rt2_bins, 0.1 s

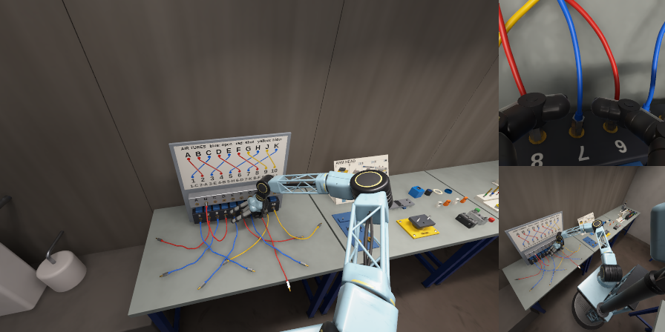R 784 60 79, 8 25 -96, -10 96 24, 21, tips 0 -25 158, 30 122 159, 0 20 160, -30 125 157. Base. Head -9 36. Camera 28 191 1004, 80 -12 -58, -15 -99 0

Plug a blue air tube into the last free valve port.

0 123 114 136 126 130 119 214 128 129 129 128 128 128 128 128 128 128 128 128 128 128 128 128 128
